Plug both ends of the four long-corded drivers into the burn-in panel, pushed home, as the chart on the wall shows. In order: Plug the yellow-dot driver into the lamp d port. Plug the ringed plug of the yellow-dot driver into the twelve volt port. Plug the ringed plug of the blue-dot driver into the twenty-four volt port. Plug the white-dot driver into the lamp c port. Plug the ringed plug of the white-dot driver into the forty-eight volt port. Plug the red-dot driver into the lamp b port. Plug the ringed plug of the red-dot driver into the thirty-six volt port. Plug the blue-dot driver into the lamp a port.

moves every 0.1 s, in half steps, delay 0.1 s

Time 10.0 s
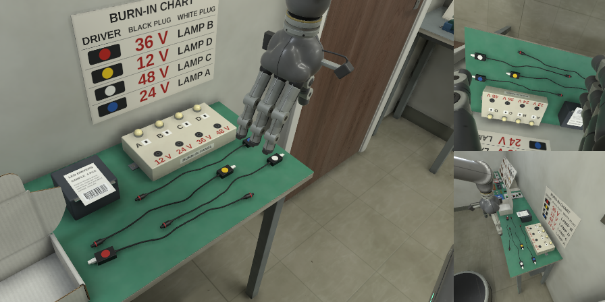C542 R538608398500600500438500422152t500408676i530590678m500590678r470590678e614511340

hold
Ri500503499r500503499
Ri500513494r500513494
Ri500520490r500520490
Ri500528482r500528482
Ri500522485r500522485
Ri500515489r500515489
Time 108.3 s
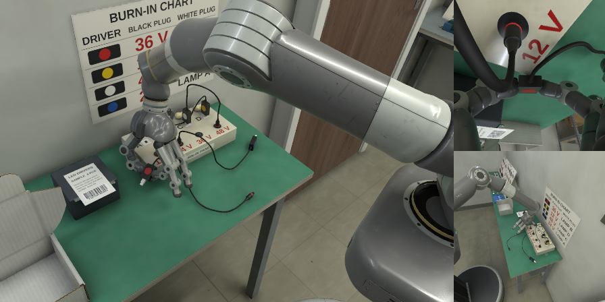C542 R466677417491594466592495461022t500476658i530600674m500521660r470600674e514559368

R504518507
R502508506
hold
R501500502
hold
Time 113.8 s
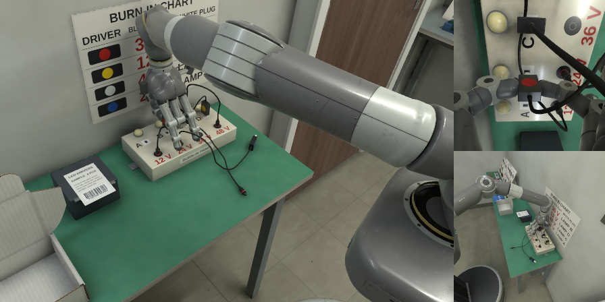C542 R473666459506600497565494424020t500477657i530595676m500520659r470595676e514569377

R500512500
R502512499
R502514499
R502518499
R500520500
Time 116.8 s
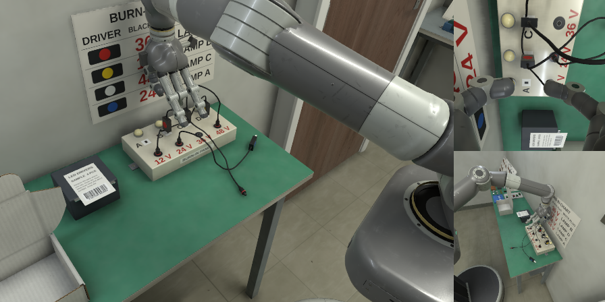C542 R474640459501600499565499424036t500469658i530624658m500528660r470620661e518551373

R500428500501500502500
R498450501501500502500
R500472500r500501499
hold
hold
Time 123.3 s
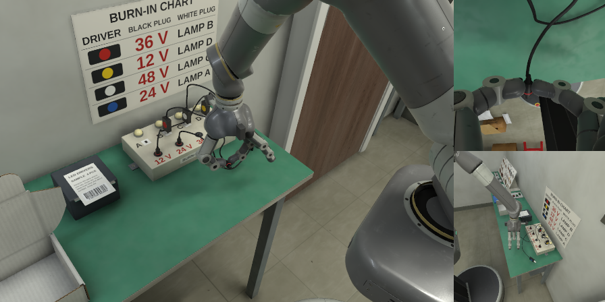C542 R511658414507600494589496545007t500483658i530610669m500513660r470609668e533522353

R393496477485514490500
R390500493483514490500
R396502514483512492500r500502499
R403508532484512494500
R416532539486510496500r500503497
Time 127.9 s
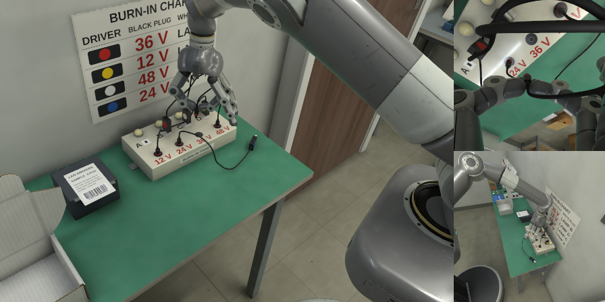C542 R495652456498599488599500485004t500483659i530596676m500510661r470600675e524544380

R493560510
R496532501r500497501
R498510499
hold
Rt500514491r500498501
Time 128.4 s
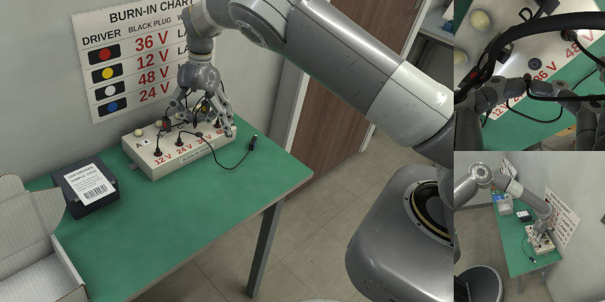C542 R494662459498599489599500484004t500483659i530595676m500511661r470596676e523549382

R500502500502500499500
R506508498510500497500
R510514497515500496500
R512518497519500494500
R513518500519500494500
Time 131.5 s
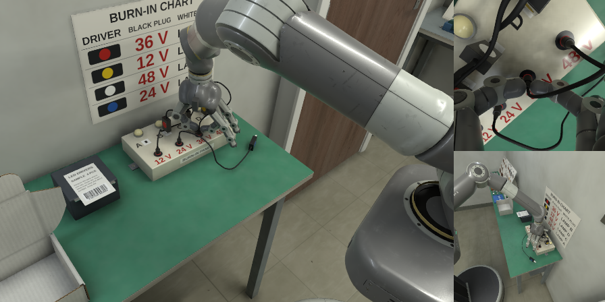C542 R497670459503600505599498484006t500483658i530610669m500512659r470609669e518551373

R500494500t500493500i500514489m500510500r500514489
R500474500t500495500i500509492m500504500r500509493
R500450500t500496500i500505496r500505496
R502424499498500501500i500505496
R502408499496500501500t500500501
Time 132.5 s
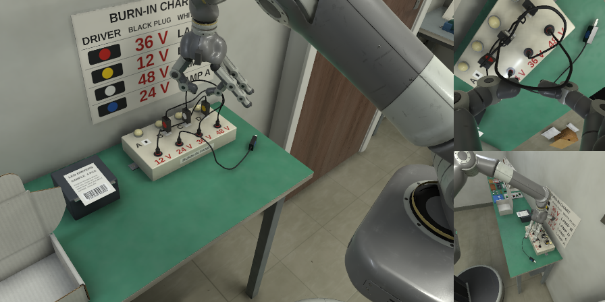C542 R497633458500600502599500484020t500477658i530623658m500521660r470625657e528532369

R500446500
R498472501
hold
hold
R500502500498500501500
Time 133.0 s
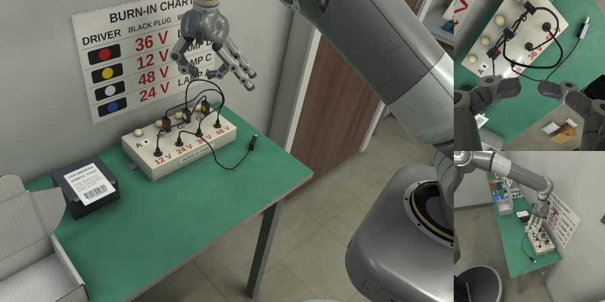C542 R497626458500600501599501484020t500477658i530623658m500521660r470625657e530529368

hold
R506500498t500495500m500505500
R525498486500508500500t500492500m500507500
R548498473500518500500t500493500
R572498462500524500500
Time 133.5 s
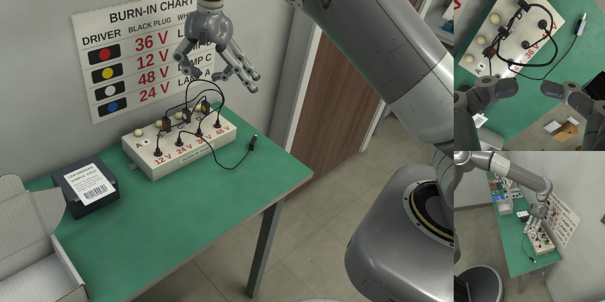C542 R502625455499600500597501477031t500472658i530623658m500526660r470625657e532526365

R588504458499530498500
R594520466497536497500
R592540479497540497500
R576562503497540497500
R561580522497540497500
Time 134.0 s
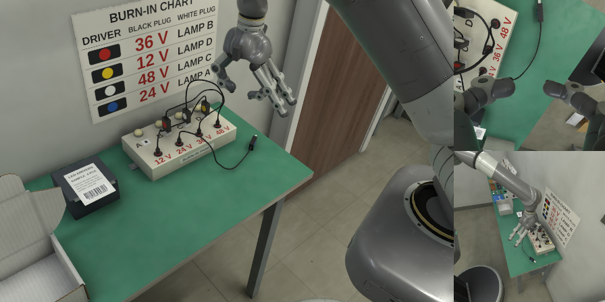C542 R526634448500600499584500446034t500470658i530623658m500528660r470625657e534523360

R550590535499536496500
R543590540499534496500
R536592537499530498500
R528596533499526498500
R514596527500518500500
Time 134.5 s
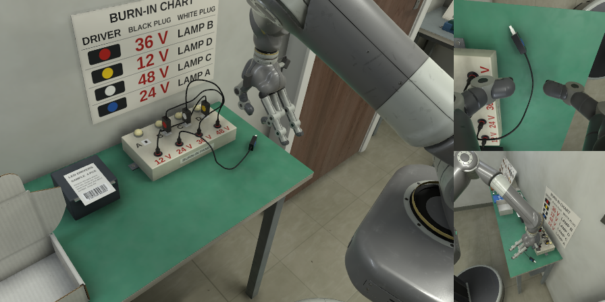C542 R537659458502600496563496423034t500470658i530623658m500528660r470625657e525540376

R504590520500510500500
R498576513502506499500
R496558509
R497530503
R500508500
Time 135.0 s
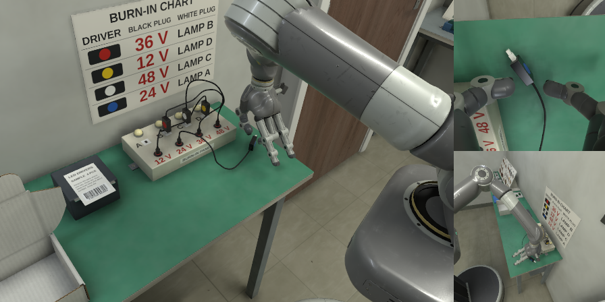C542 R538678461502600496559495419034t500470658i530623658m500528660r470625657e521553383

hold
hold
hold
hold
R501512498t500496500m500505500
R503526495501502502500e494518502
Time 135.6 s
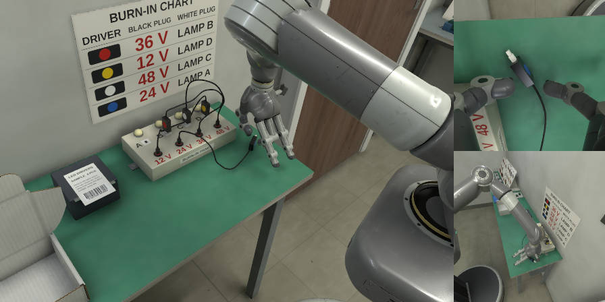C542 R538678461502600497559496419034t500470658i530623658m500528660r470625657e521554383

R503528497m500504500
R501522498
R504512499
R508506498
R512498497
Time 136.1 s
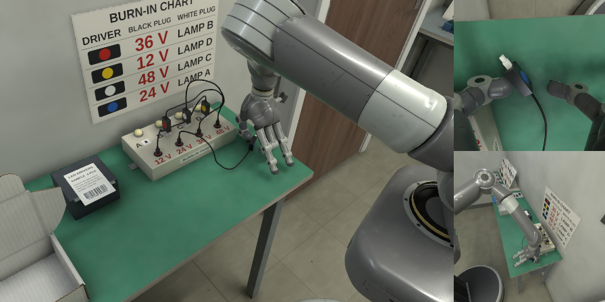C542 R539683460501600497558497419043t500466658i530623658m500532660r470625657e520557384

R515494496
R519492494
R517494495
R508500498
R498508501
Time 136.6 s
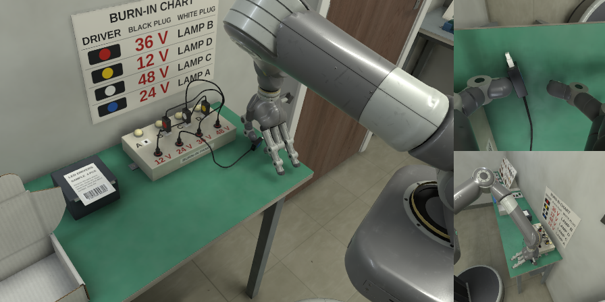C542 R542682459501600497558497419043t500466658i530623658m500532660r470625657e521555384

R492514502
R492516502
R500512500
R508506498
R515502496
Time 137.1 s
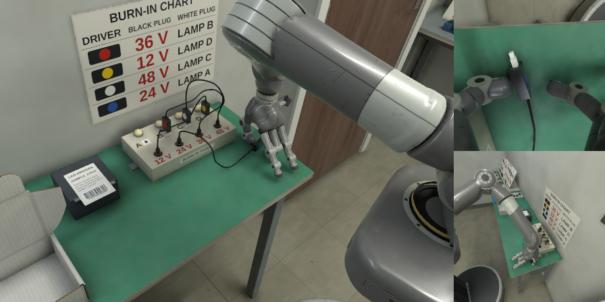C542 R542686459501600497558497419043t500466658i530623658m500532660r470625657e521557385

R517502495
R512502497
R503500497
hold
hold
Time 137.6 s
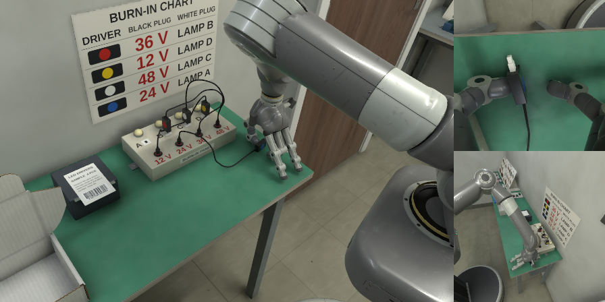C542 R544686458501600497558497419043t500466658i530623658m500532660r470625657e521556385

R499494502500498500500
R499488504500494500500
R501478504500488500500
R505472503500484500500
R510472499500484500500
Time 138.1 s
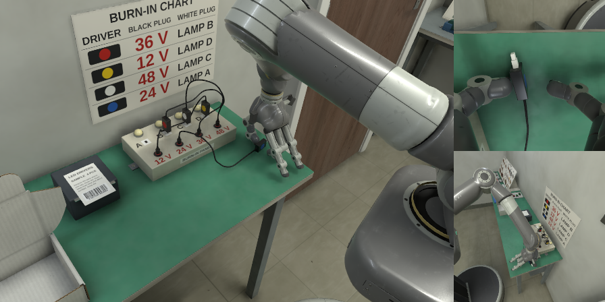C542 R544682459501600497563497423043t500466658i530623658m500532660r470625657e522553385

R513476496500484500500
R510486497500490500500
hold
hold
hold
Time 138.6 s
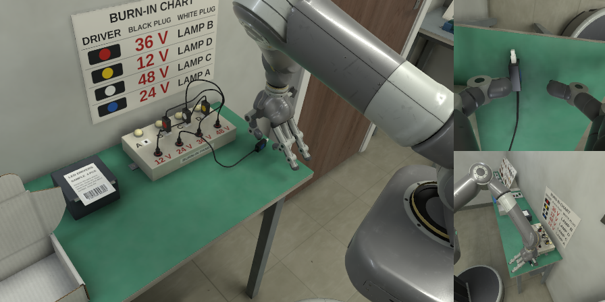C542 R547678458501600497570497429043t500466658i530623658m500532660r470625657e524549385

R512502492499494498500
R521504488499490498500
R518510491500492500500
R509514495500496500500
R507510494
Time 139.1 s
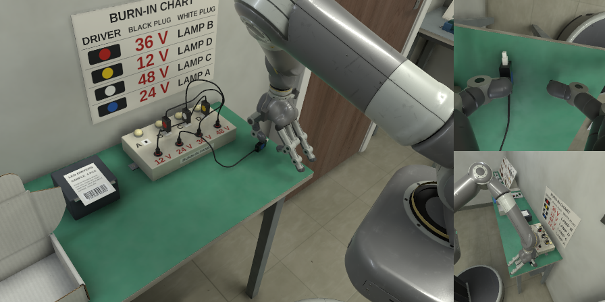C542 R550680457502600497574497433043t500466658i530623658m500532660r470625657e525548386

R510506491t500499501
R513506488
R515506487t500499502
R513506488
R511506488t500499502
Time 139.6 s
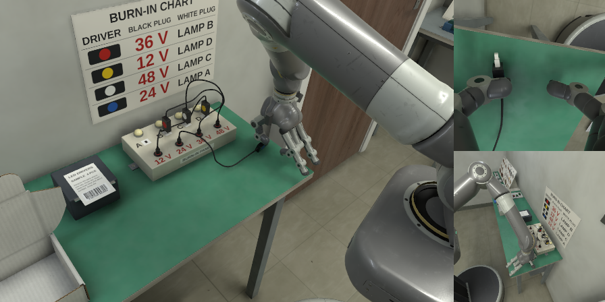C542 R553680454502600498574497433043t500466657i530623658m500532660r470625657e525547385

R513508488
R512508490
R507500494
R500490500t500504500m500496500
R485486513499498498500t500501500i500501499m500496499r500499501
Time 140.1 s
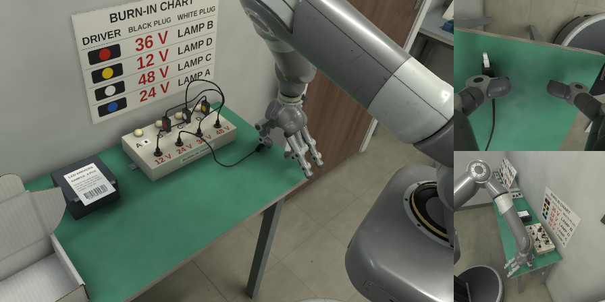C542 R555680452502600498574497433044t500465659i530623658m500532660r470625657e526545385

R471488523499496498500t500507497i500498501m500486496r500495504
R463494530499494498500t500513494i500495504m500479491r500493506
R467500528t500503499i500502498m500498500r500500499
R480500516500498500500t500499502i500506494m500508504r500504497
R493500506i500510491
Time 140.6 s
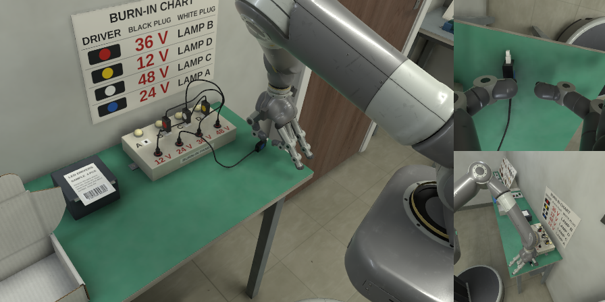C542 R548678459503600498576496435021t500474656i530617663m500518656r470621660e524548385

Ri500508493
Ri500505496
Ri500504496
R507502494499500502500i500501499
R512506490
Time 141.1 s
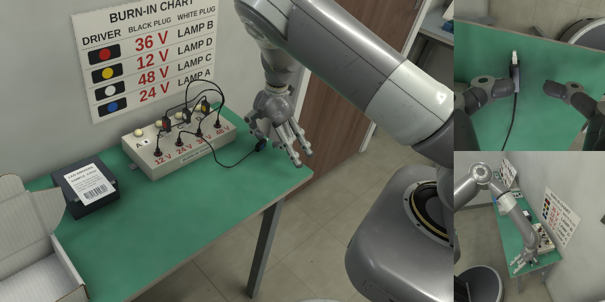C542 R547678459503600498577496436034t500470658i530624657m500527660r470624658e525548386

R510512493
R503516497
R502512499
hold
R507508496t500499501
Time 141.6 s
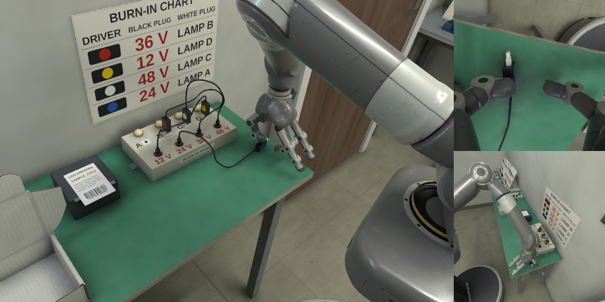C542 R549680458501600498577498436034t500471657i530625657m500527660r470624658e525548386

R510506493
R512506490t500499502
R512506490t500499502
R510506491
R510506491
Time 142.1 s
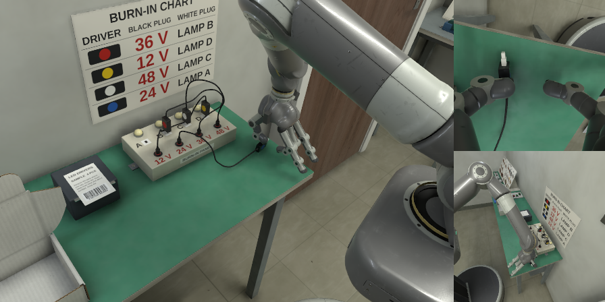C542 R551680456501600498577498436034t500470657i530625657m500527660r470624658e526547386

R508506493t500499503
hold
hold
Rt500499502
R500506500
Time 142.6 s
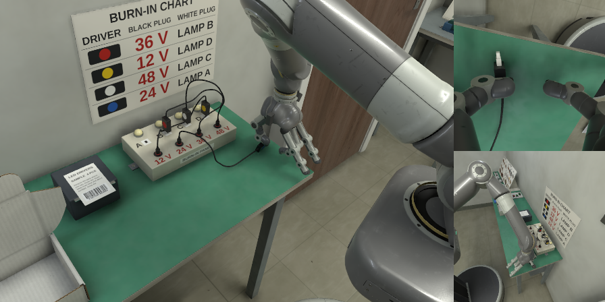C542 R552680455501600498577498436034t500470658i530625657m500527660r470624658e526546386

R498500501t500498502
R495494504
R483492513
R471496523t500500499
R468504526
R475512522t500501498
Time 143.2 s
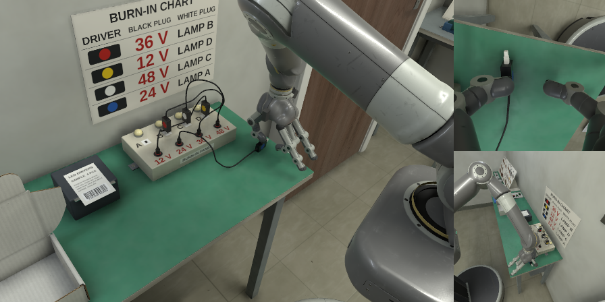C542 R547679458502600497577497436035t500469659i530625657m500528660r470624658e525549386

R487520512
R495524504
R501518498
R508508491
R512498490
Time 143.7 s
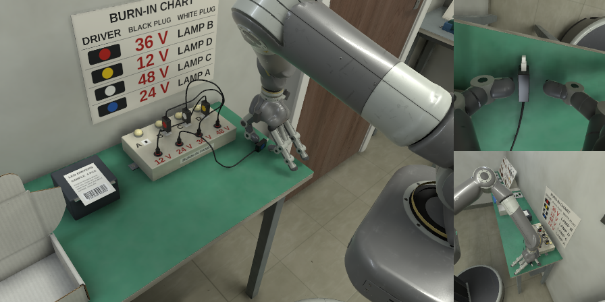C542 R545684460502600497576496436035t500470658i530625657m500528660r470624658e524552388

R514496490
R515496487
R513498488
R513498488
R514500490
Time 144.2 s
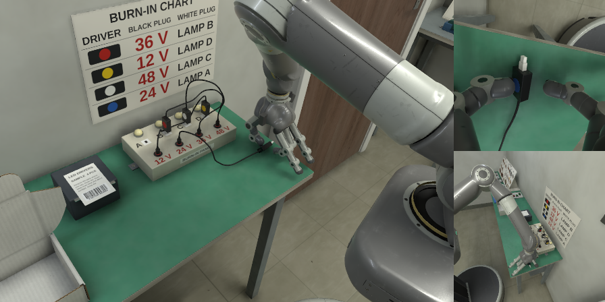C542 R549683457502600497576497436035t500470658i530625657m500528660r470624658e525550387

R514504490
R514506490
R510504493e495504497
R508504493t500500501
hold
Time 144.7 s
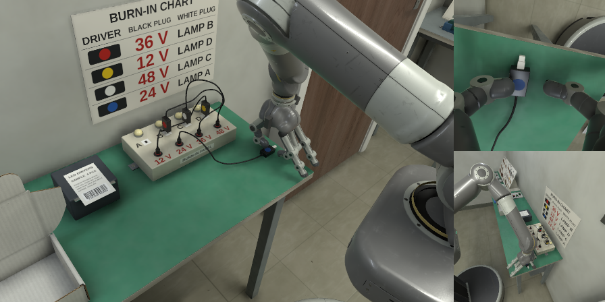C542 R552683455502600498577497436035t500469657i530625657m500528660r470624658e525549387

hold
hold
Rt500500502
Rt500500502
hold
hold
hold
hold
Rt500499502
hold
hold
hold
hold
Rt500498502
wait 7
Rt500497501
hold
hold
hold
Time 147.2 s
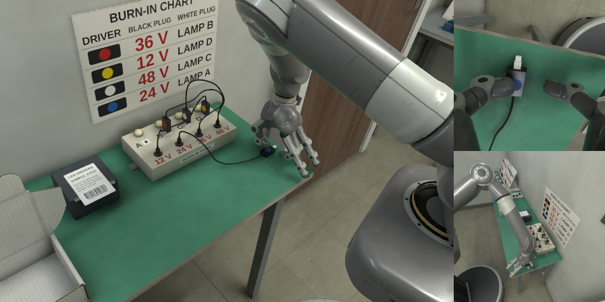C542 R552683455502600498577497436035t500469658i530625657m500528660r470624658e525549387

hold
hold
Rt500498502
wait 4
R496502501500504500500
R494500502500508500500
R489504505499510498500t500499501
R486508508498510499500
R486514508498508501500
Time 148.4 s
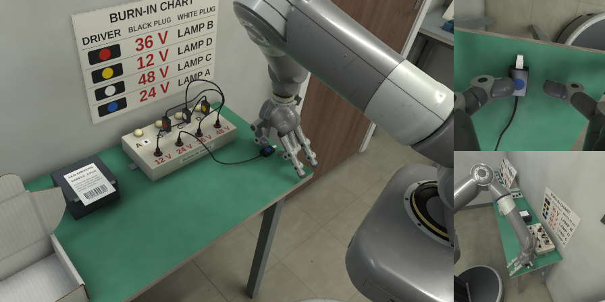C542 R551683455502600497572497431033t500471657i530625657m500528660r470624658e524550386

R490518507500508500500
R493520504t500495504
R497522503t500498504m500496500
R498520501t500499504m500495500
R498518501m500495500
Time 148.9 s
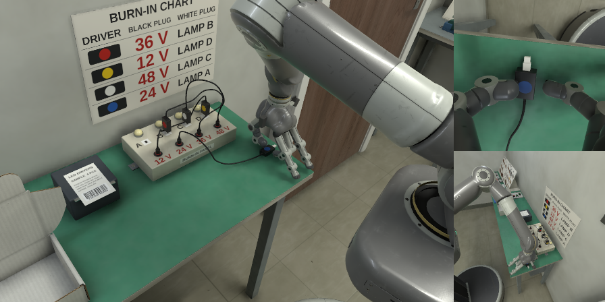C542 R549685457501600498570498428025t500476652i530625657m500525660r470624658e523552387

Rt500498506m500495500
R499516498t500492506m500495500
Rm500495500
R501516498m500495500
Rt500495506i500499501m500499499
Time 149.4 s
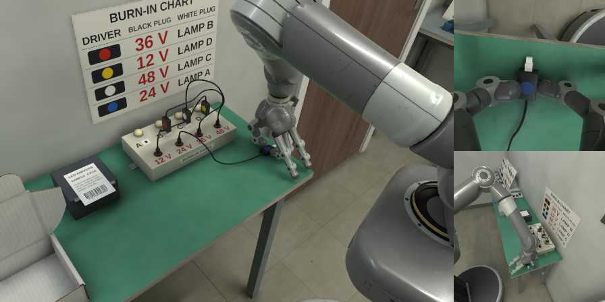C542 R549685457501600498570498428018t500477651i530625657m500518660r470624658e523553387

Rt500497506i500496503m500497498r500498502
Ri500493506r500494505
Rt500498506i500493506m500495498r500491507
Ri500494505r500492506
R499506498t500497506i500498501m500498499r500498501
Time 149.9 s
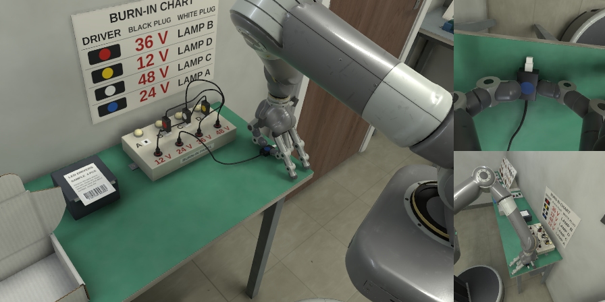C542 R549685457501600498570498428017t500478651i530618663m500519660r470616664e523553387

R499498498t500496506i500504497m500502499r500506496
R500492500t500496506i500508493m500505500r500510492
R500490500t500494505i500507494m500507501
Rt500490504m500509501
Rt500492502i500505496
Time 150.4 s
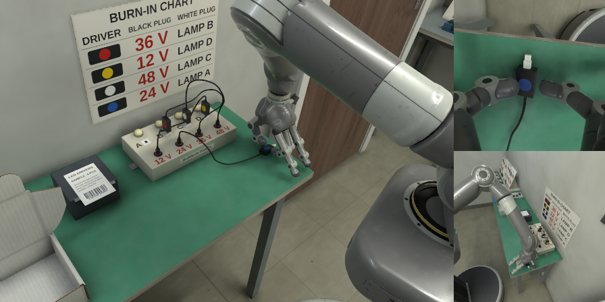C542 R549683457502600497570497428029t500473658i530621660m500525660r470624657e523551386

Rt500496500m500504500
Ri500504497
Ri500501499
Rt500501500
hold
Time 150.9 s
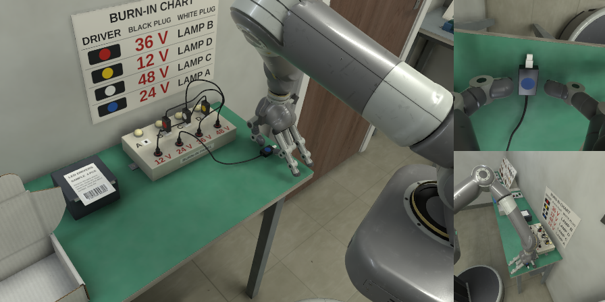C542 R549683457502600497570497428037t500469658i530624658m500529660r470624657e523551386

R500504500
R500508500i500502498
R500512500
R500512500
R500510500
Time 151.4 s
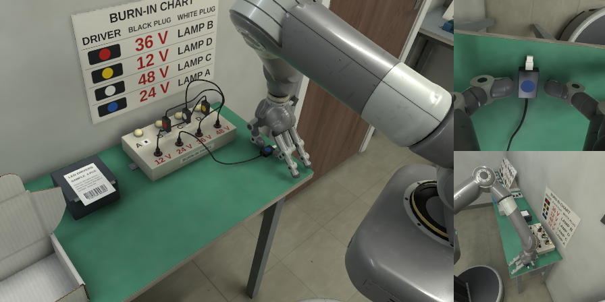C542 R549685457502600497570497428036t500469658i530623659m500529660r470624657e523553387

R500508500
hold
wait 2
R498504501
Rt500504500i500502498m500496500
R499504498499500498500m500495500
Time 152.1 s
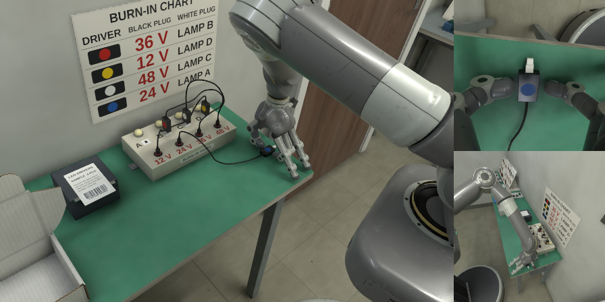C542 R549686457502600497570497428035t500470657i530623659m500529660r470624657e523554388

R499504498t500504501m500495500
Rm500495500
Rt500503501m500495500
Rm500495500
Rt500503500m500495500
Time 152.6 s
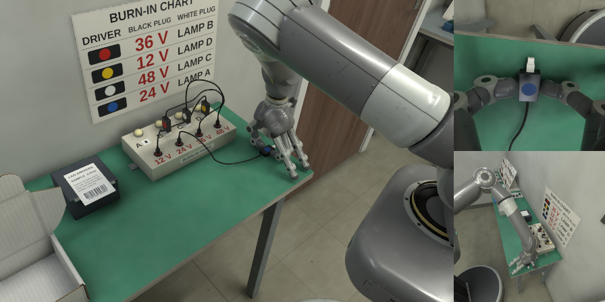C542 R548686457502600498570497428024t500474658i530622659m500521660r470624657e523554387

Rt500500499i500502498m500498499
Rt500501499i500499501m500496497r500496503
Ri500495504m500496497r500493506
Rt500503500i500493505m500495498r500493506
Rt500503500i500493505r500492506
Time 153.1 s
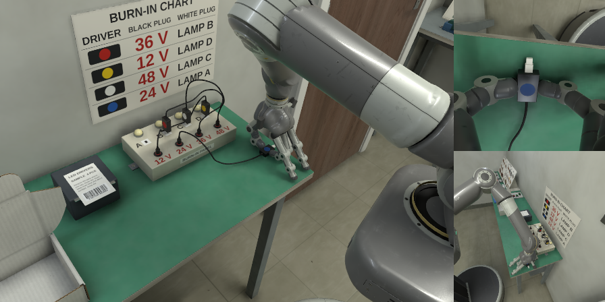C542 R548687457502600498570497428022t500474657i530617664m500520660r470619662e523554387

Ri500492506r500492506
Ri500492505r500492506
Ri500492505r500492505
hold
Ri500492505
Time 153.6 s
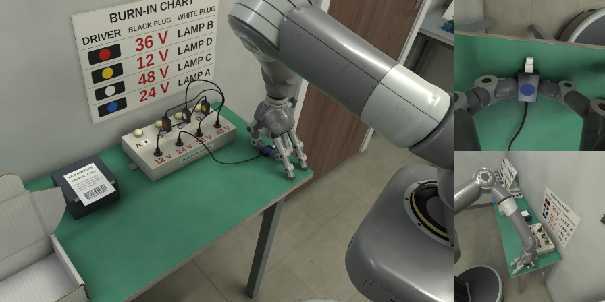C542 R549686457503600497570496428022t500474657i530612667m500520660r470612667e523554387

Ri500492505r500492505
hold
hold
R498500501i500492505r500492505
R498492501
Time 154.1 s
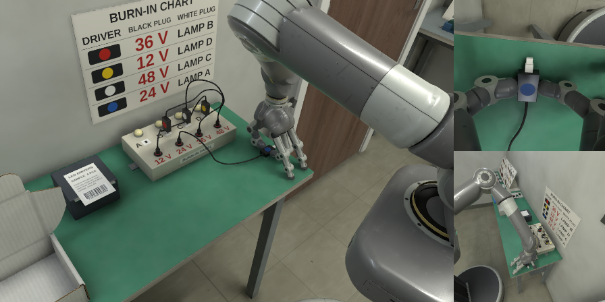C542 R549686457504600496570495428022t500474658i530609669m500520660r470609669e522554387

R499486502
R501478502
R495462504504504499500t500503499i500496502r500497501
R484446511507512494500
R461444522511528486500r500498501
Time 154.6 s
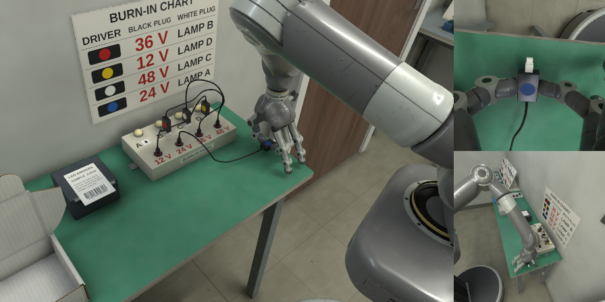C542 R547677458505600499566496425022t500474658i530601673m500520660r470601673e522550382

R438452537514542477500
R427468544516550470500
R427482544514550469500
R442498536509540472500
R462510526506528479500
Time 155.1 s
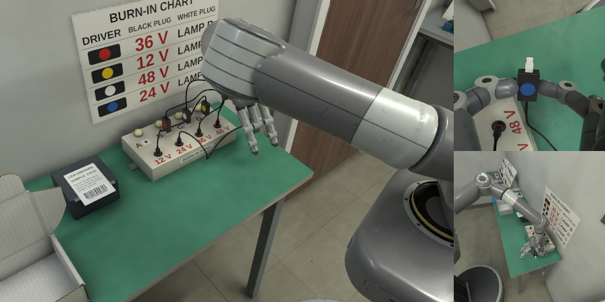C542 R530669469530595503529494404022t500474658i530601674m500520660r470600674e512570374

R481510514504516491500
hold
hold
hold
hold
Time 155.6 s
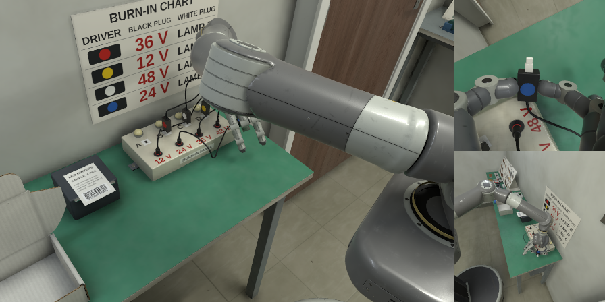C542 R528670471534594503522495403022t500474658i530601674m500520660r470600674e512575375

hold
hold
hold
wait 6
R502514499502500499500
R506530500
